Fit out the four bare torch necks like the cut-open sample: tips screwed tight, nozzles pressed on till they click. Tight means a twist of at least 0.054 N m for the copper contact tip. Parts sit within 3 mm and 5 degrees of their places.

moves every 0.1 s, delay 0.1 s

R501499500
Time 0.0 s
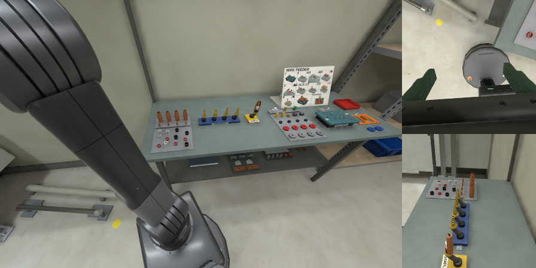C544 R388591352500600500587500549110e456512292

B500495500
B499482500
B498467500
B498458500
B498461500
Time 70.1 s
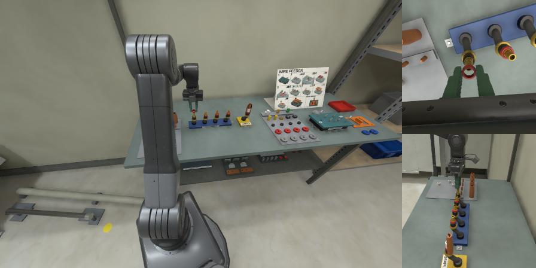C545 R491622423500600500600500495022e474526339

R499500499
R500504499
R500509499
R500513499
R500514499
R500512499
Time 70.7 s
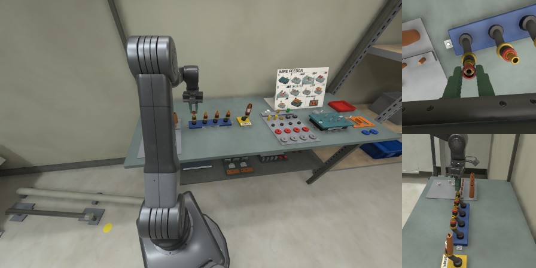C545 R491626423500600500600500495022e474527341

R499510498
R499508498
R500506498
R500503499
hold
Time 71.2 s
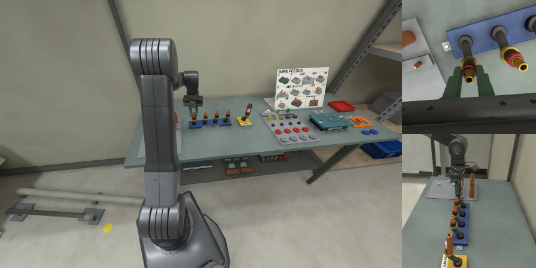C545 R491631423500600500600500495022e474529343

hold
R500500498500500500514
R500500498500500500511
hold
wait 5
R499499499
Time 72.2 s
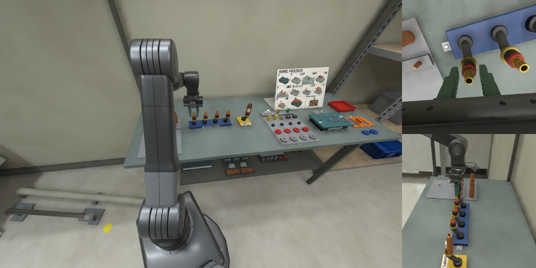C545 R491632423500600500600500495033e474529343

hold
R500492499
R500480498
R499471498
R497468498500499500500
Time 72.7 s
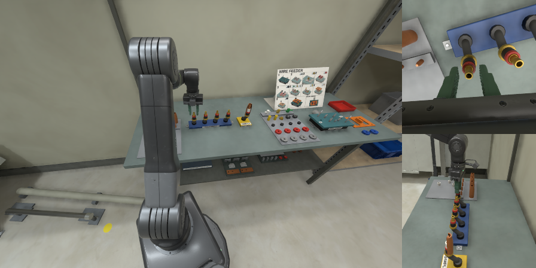C545 R491626423500600500600500495033e474528341

R487476495500498500500
R472489489500497500500
R459503484500496500500
R453512482500495500500
R452518482500494500500
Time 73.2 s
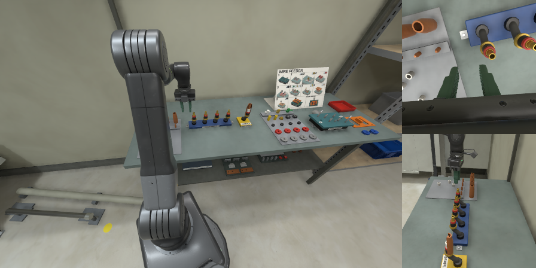C544 R478620418500600500600500500033e470524335

R452521482500494501500
R452522482500494501500
R453523483500494500500
R454525483500494500500
R454527483500494501500
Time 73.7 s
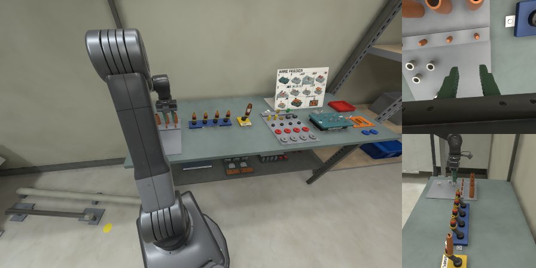C544 R453633410501600500599499511033e460523332

R457527483500494501500
R461527485500494500500
R469524488500495500500
R480519492500496501500
R490511495
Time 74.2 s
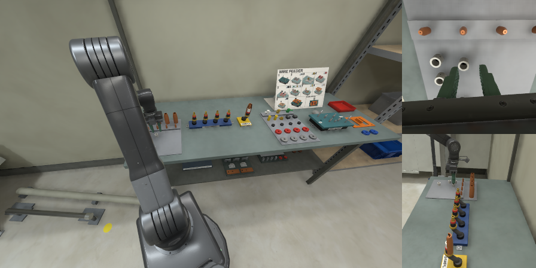C544 R433647402501600499598499521033e449527334

R497504498
hold
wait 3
R501500500
hold
hold
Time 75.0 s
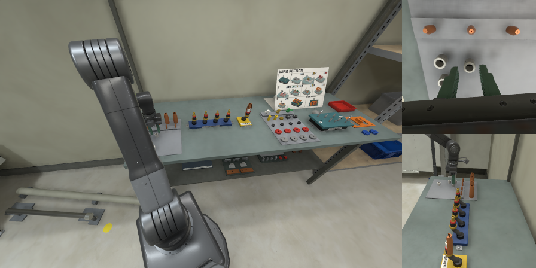C544 R431649402500600500597500523033e447528335

hold
R501504499
R501509499
R501512500
R500512500
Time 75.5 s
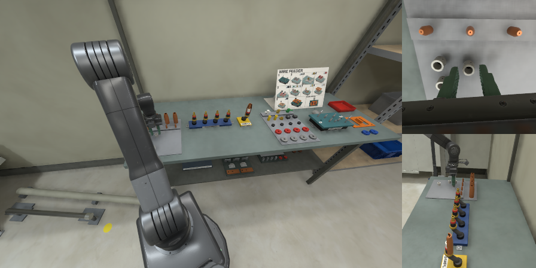C544 R431652402500600500597500523033e447529336

R500508499
hold
hold
R501499499501500500467
hold
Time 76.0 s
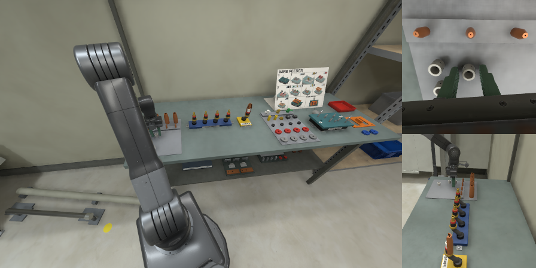C544 R431654402500600500597500523033e446530338

R500499499
hold
hold
hold
R500497499
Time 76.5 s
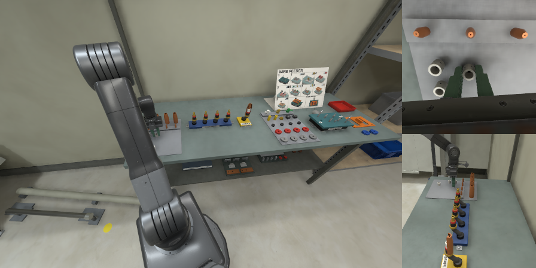C544 R431654402500600500597500523020e446530338

R500487499
R502474499
R509462501500501500500
R517455504501503500500
R528458507501504500500
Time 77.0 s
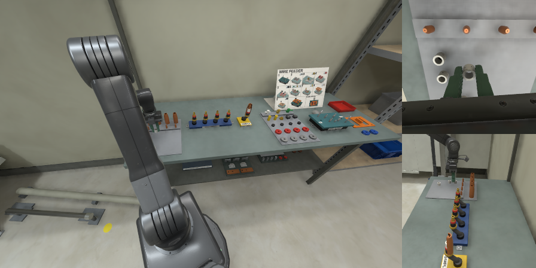C544 R434642403500600501598500521020e449526333

R538465508501505500500
R545472510501506500500
R548477510502507500500
R550482511503507500500
R551485511503508500500
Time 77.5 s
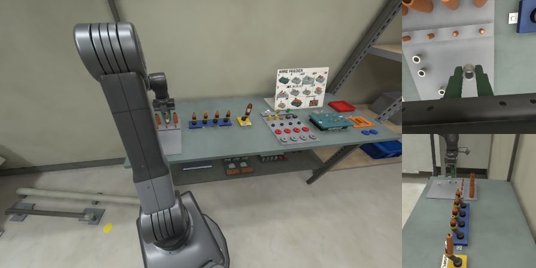C544 R455626408499600504599500511020e460520326

R552487511503509499500
R552488511503509499500
R552490511503509500500
R553492511503509500500
R553493511503509499500
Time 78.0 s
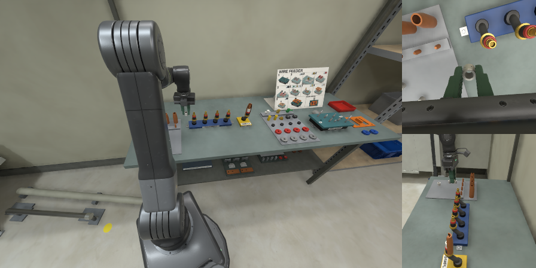C544 R483620415500600509600501495020e471520327

R553494512503509499500
R552496512503509499500
R553497511502509499500
R553497511503509499500
R553498511503508499500
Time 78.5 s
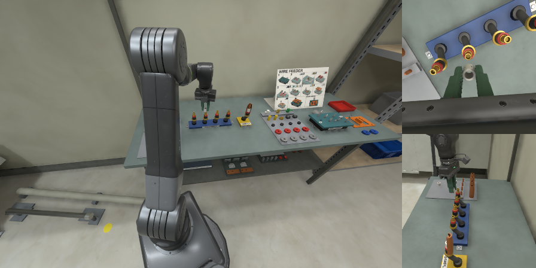C544 R512618421502599513598501478020e481523333

R552499511503508498500
R552501511502507498500
R549503510502506499500
R544504509502505499500
R532505506502505499500
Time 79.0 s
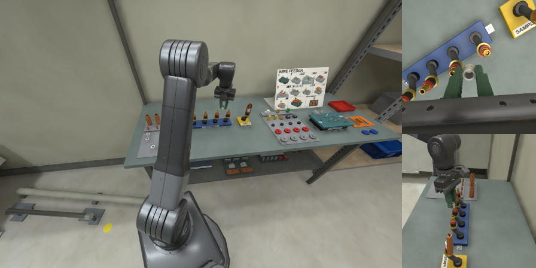C545 R539619428506599516594500466020e493529341

R520506503501504499500
R509504501501502499500
hold
hold
hold
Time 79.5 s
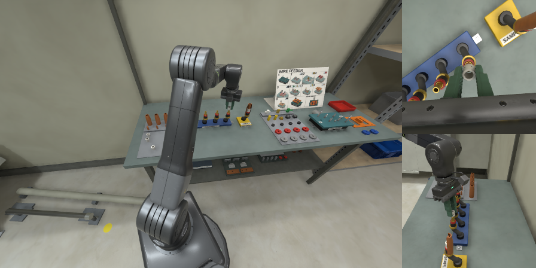C545 R547621429508598518592500462020e497533344

hold
hold
hold
R499499498
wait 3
R499501499
R499504499
R499504500
R500502501
